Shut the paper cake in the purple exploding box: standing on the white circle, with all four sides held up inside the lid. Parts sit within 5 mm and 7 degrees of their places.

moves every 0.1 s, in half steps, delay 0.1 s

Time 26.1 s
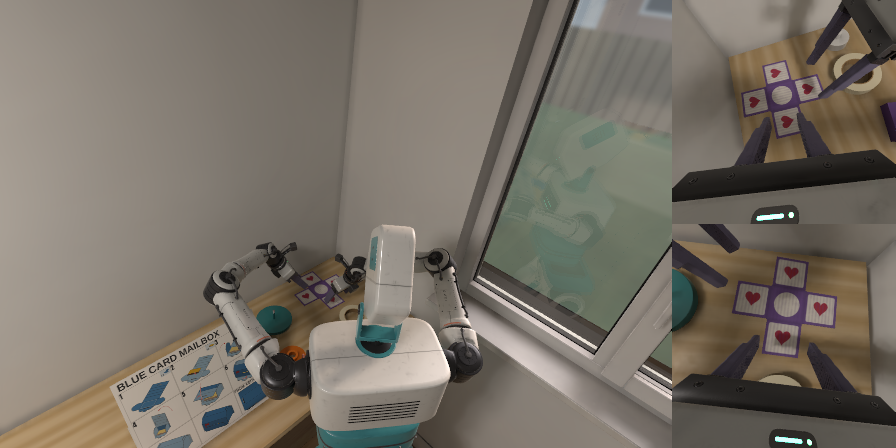C535 R516796543474591533578499562089e592701489 L481783548548582531554500416047e427707457

R498530491e504528507
R500532494e503526506
R501526499
R500520500
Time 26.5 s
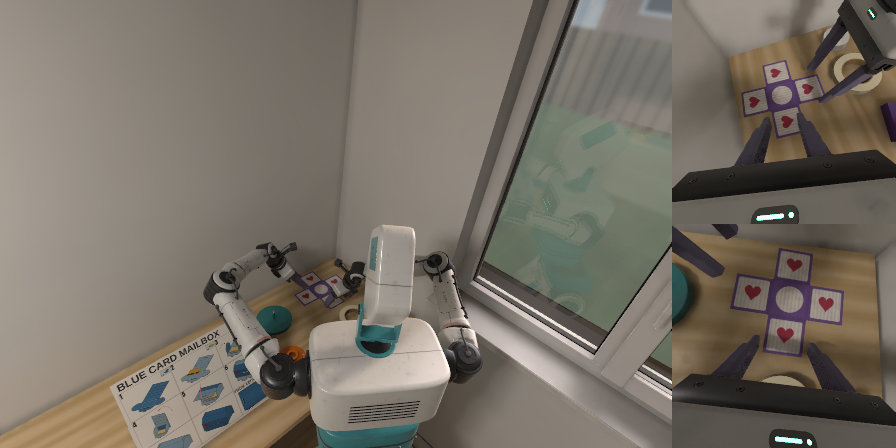C535 R516802542474591533578499562089e593705490 L481783548548582531554500416047e427707457

R500514500
R500506500
hold
hold
R500506500500500497486
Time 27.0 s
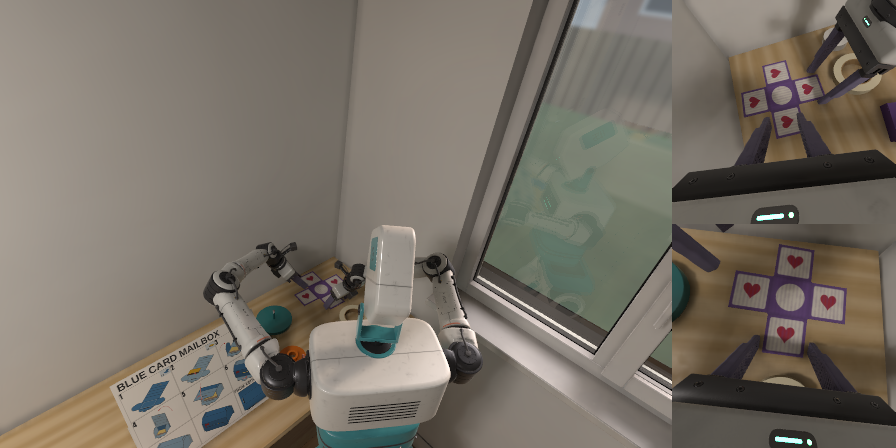C535 R516804542473591533578500563089e593707491 L481783548548582531554500416047e427707457

hold
hold
R503506503501500499500
hold
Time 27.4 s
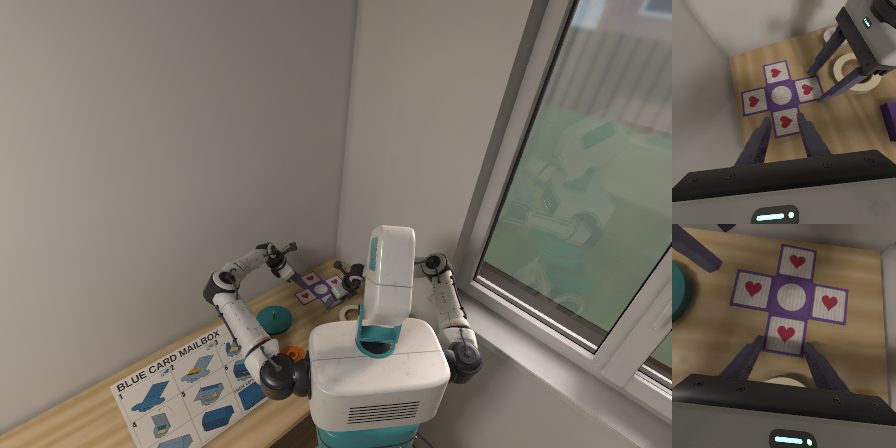C535 R515804542474591533578500563077e592707491 L481783547548582531554500416047e427707457

hold
R503504500
R503500500
R499498496500502497500
R488498490501506499500
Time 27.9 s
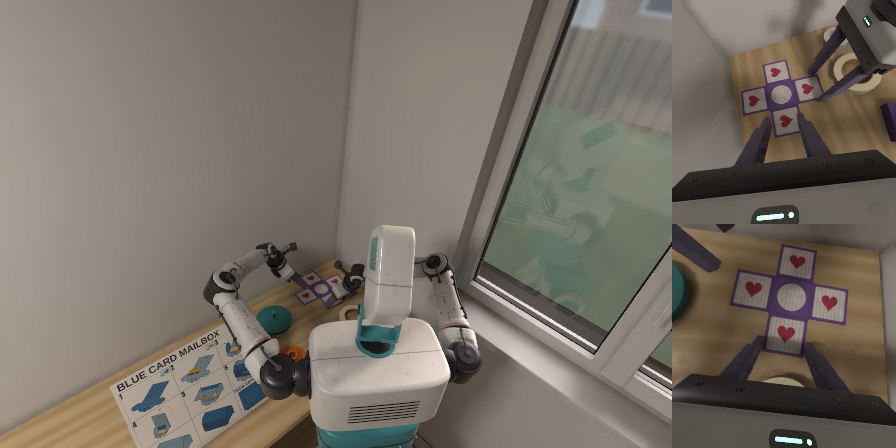C535 R516804542474591533578499562077e593707491 L481783548548582531554500416047e427707457

R478498482500508500500
R471498478500510500500
R470500476500510500500
R475500479500508500500
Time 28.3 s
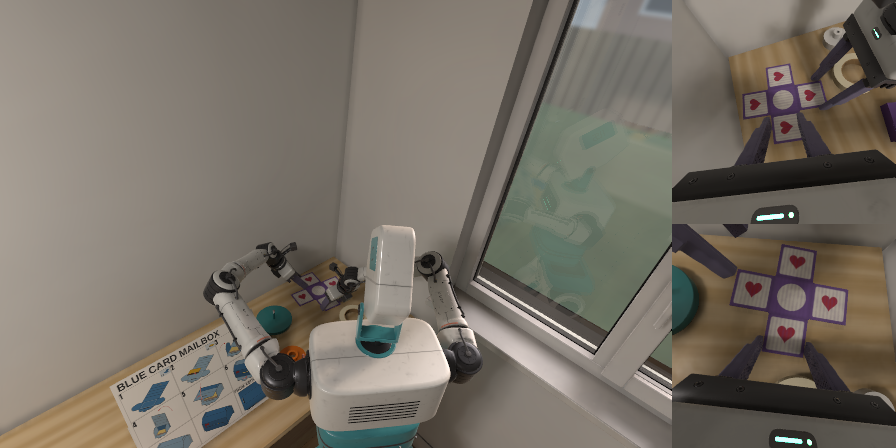C535 R510803538476591535582499557077e588705490 L481783548548582531554500416047e427707457

R484500485500506500500 L500512500
R492500494 L500534500
L499552499
L500560497
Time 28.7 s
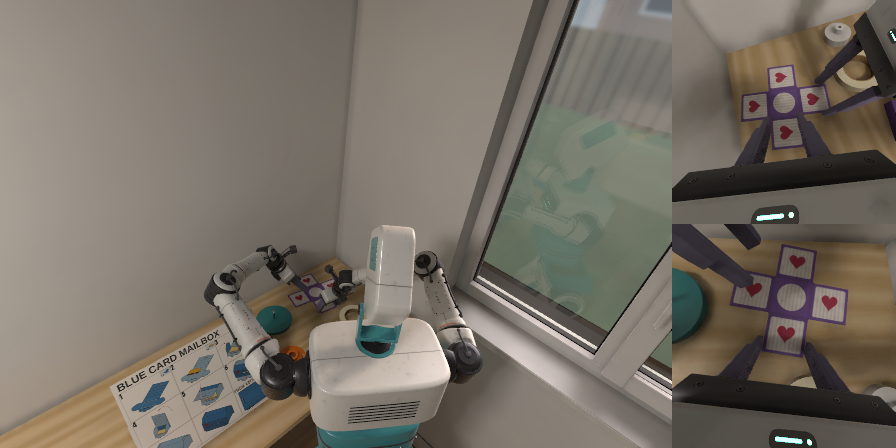C535 R507803535478591536584499554077e583704489 L481788547548582531554500416047e428709458

L500558497
L499546499
L499532499
L500520500
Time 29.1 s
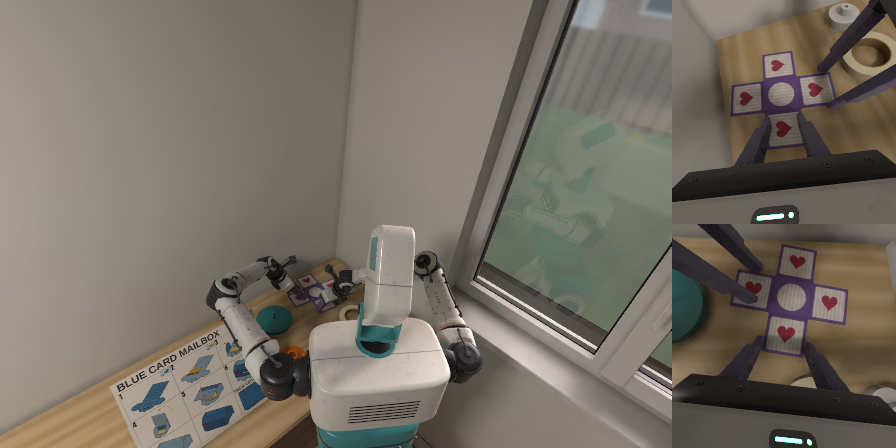C535 R507803535478591536584499554077e584704489 L481800547548582531554500416047e428716459

L500516500
L500518500
R500496500 L500514500
R500488500 L500508500
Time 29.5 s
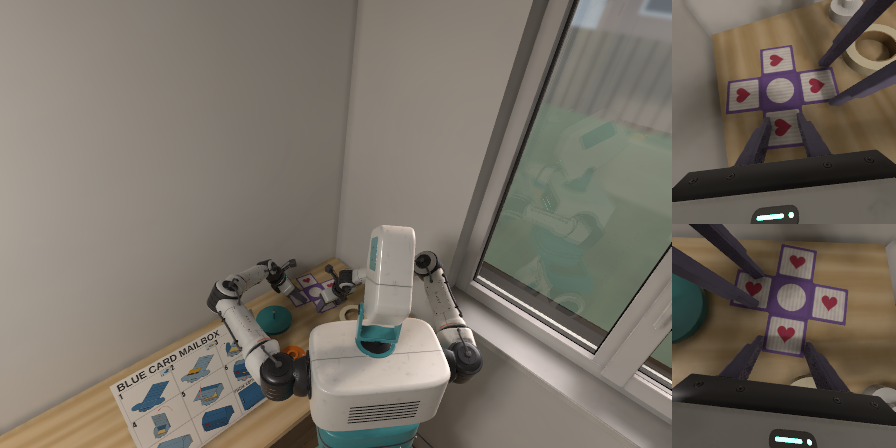C535 R507803536478591536584499554077e584704489 L481803547548582531554500416047e428718460

R497478503
R494468505
R491462511
R489462515
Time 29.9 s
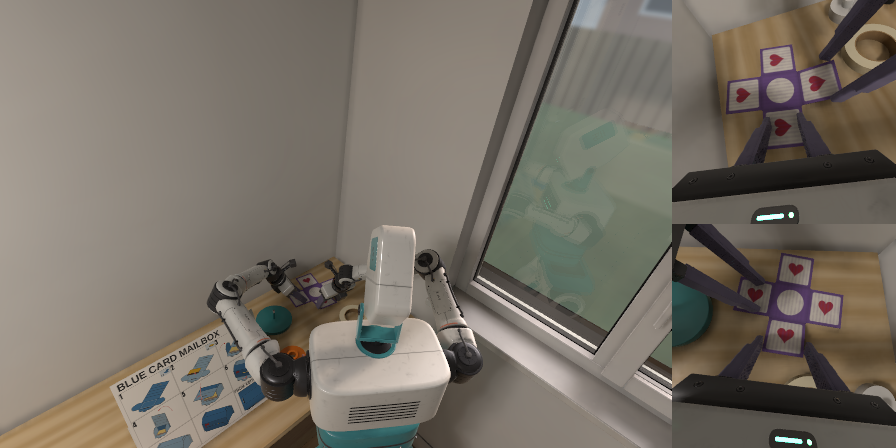C535 R507798536478591536584499554077e584702489 L481803547548582531554500416047e428719460

R488466519
R488474522
R489482518500500500508
hold
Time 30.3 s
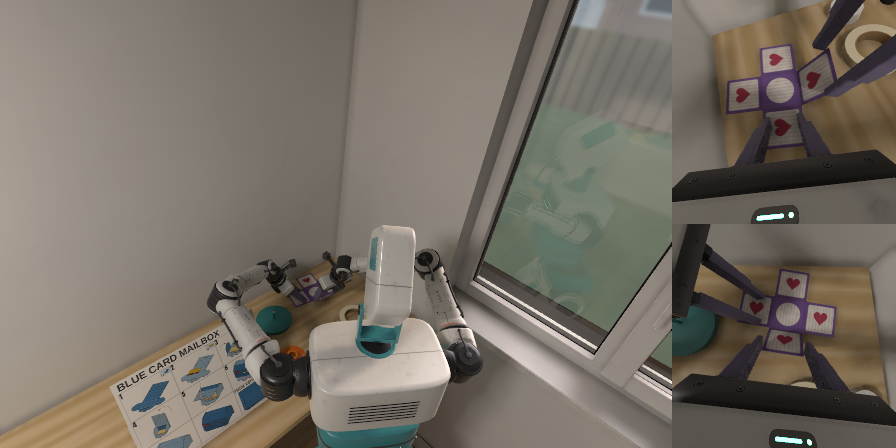C535 R504791540478591536584499554077e583701489 L481803547548582531554500416047e428719460

hold
hold
R509506486501500501460
R527512459500500503460
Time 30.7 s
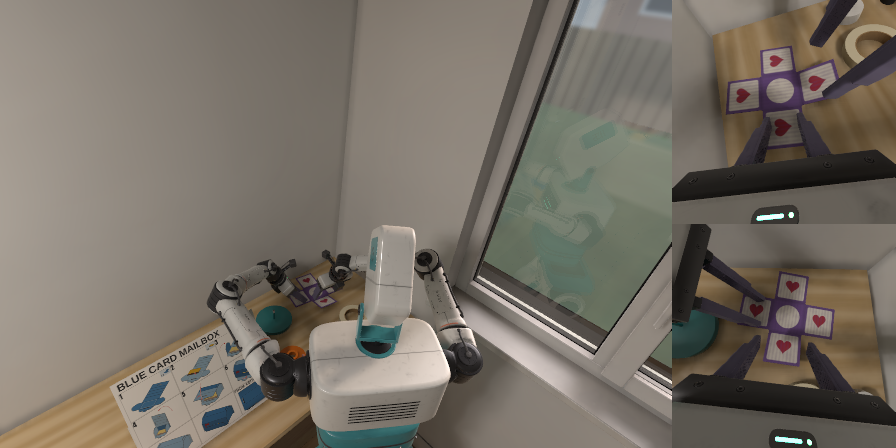C535 R504790540478591536584499554085e583701488 L481803547548582531554500416047e428719460

R536526445499500501460
R538542446497500500464e521482497
R524548464e503498500
R505546493500500500500e495522507
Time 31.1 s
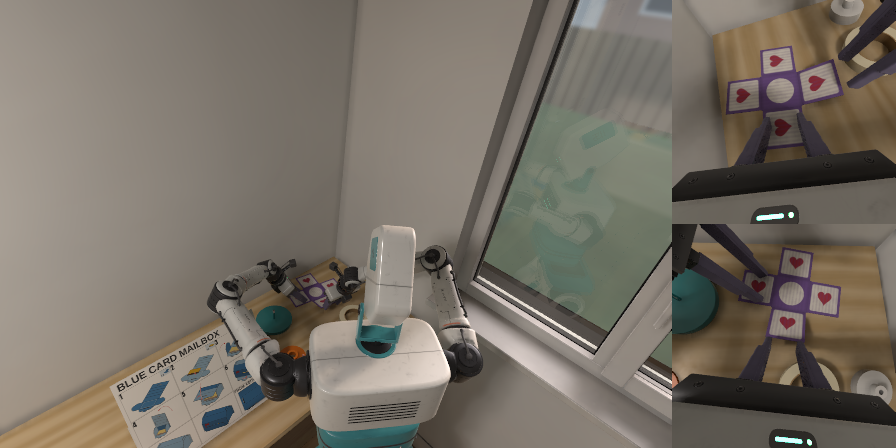C535 R512797529477591535584500554045e589697488 L481803547548582531554500416047e428719460

R495536507e494536511
R497518506
hold
hold
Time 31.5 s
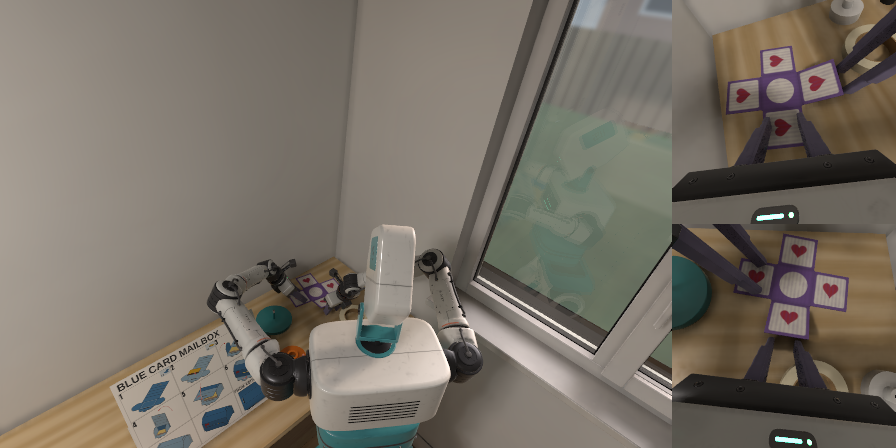C535 R511803530477591535584500554036e588702489 L481803547548582531554500416047e428718460

R499500501
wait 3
R496498504500502500500
R490492509500504500500
R487478515
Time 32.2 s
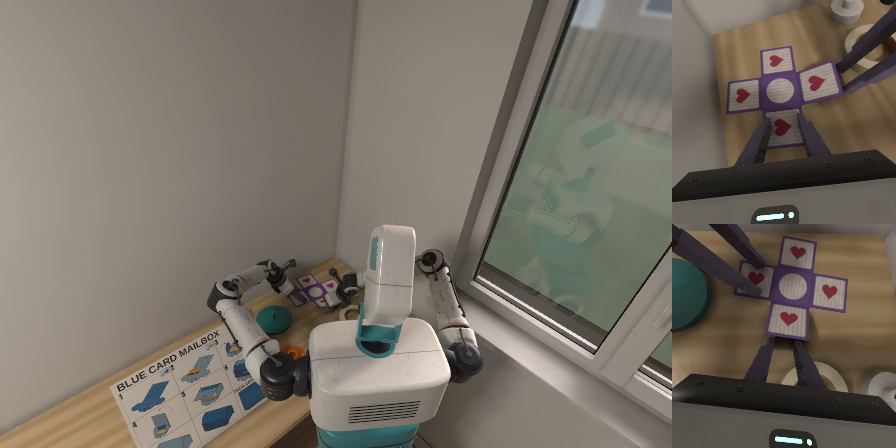C535 R510802530477591536585500553036e588702489 L481803547548582531554500416047e428719460

R486464521
R479452536
R468450551501500501500
R464466558504500502500
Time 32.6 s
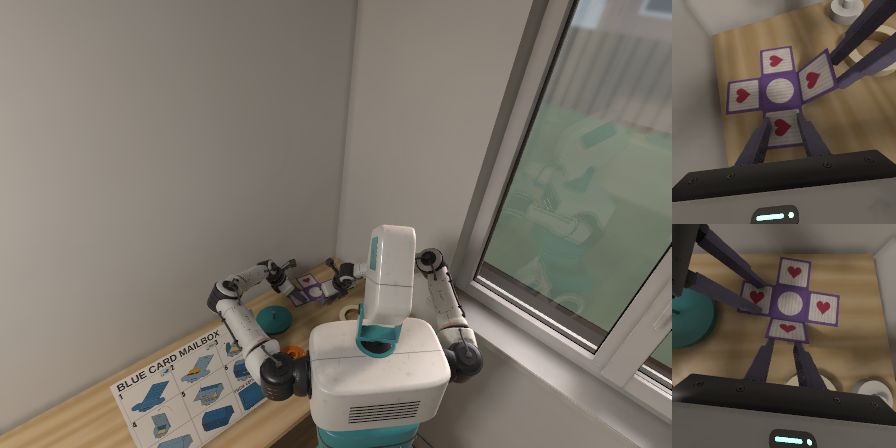C535 R506794537477590536585500553036e586701489 L481803547548582532554500416047e428719460

R464484561506500503500
R464504561507500505500
R465520559507500505500
R465536554506500503500
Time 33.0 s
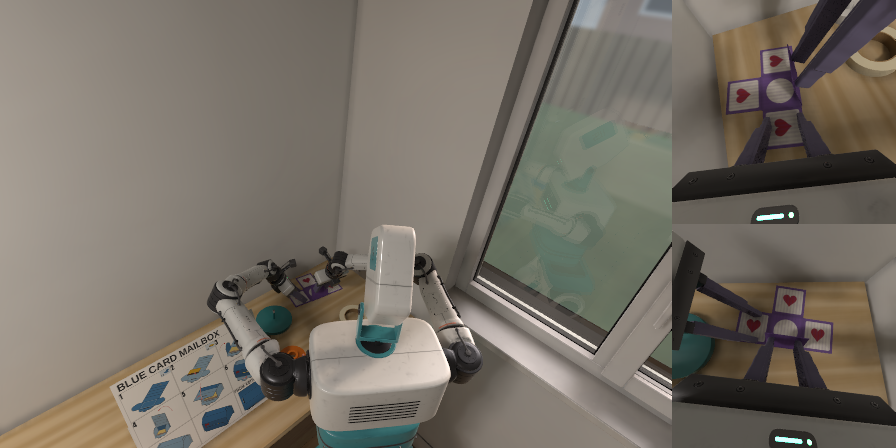C535 R498792549475589539585500553036e579707489 L481803547548582532554500416047e428719460

R470544547
R482538530
R491526517
R497514508
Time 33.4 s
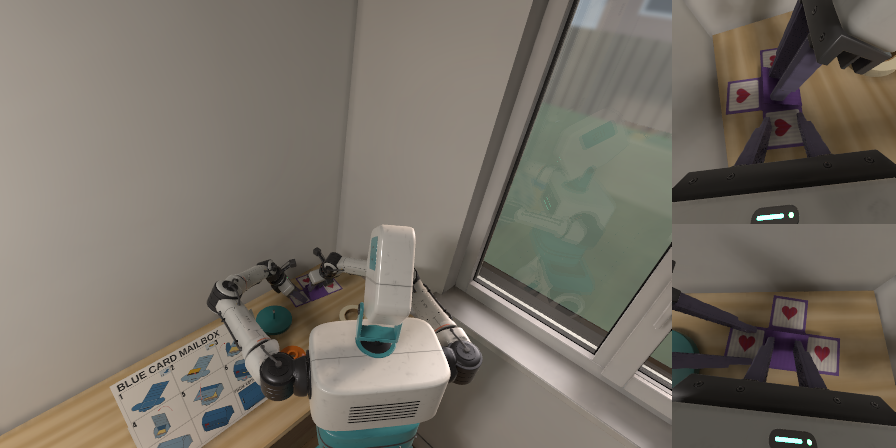C535 R493799558475588540585500553036e569719488 L481803547548582532554500416047e428718460

R499502501
R508480488503500500500
R515462475504500502500
R525458466511500506500
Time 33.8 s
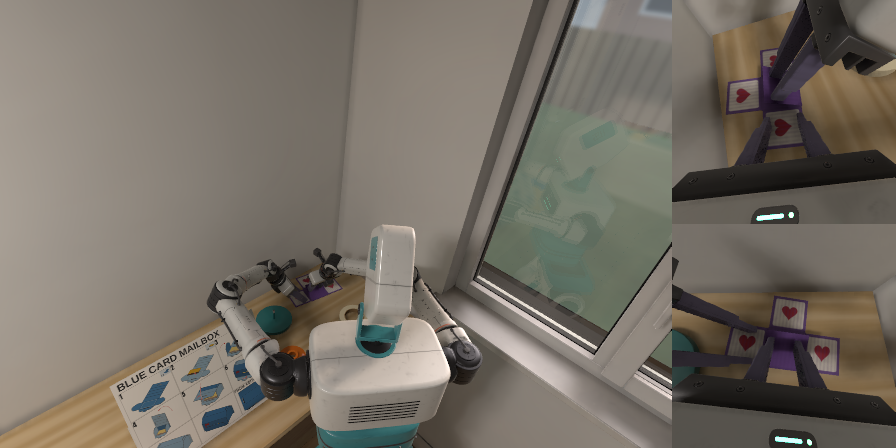C535 R494797556474587542585500553036e570718488 L481803547549582531554500416047e428719460

R530468456517500512540
R530484453517500512540e561446501 L500498500499502501500
R526498457515500511540e554484505 L497486500499504501488
R512502472510500507536 L479480489498502504500
